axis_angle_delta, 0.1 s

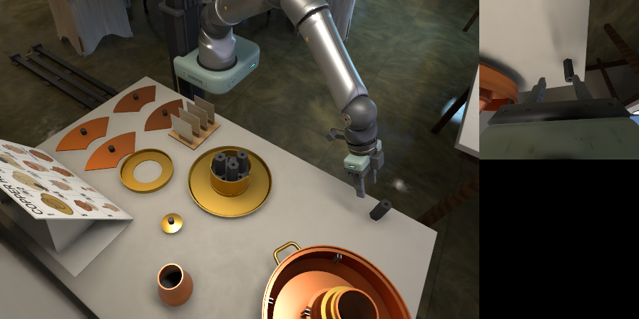R 741 -250 825, 48 -7 -87, 15 99 0, 54. Base. Camera 660 -803 1456, -31 53 -79, 82 57 6

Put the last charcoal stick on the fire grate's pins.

position: 4.2 1.1 -1.2; rotation: 0.02 -0.10 1.00 7.1
base: 0.0 0.0 0.0
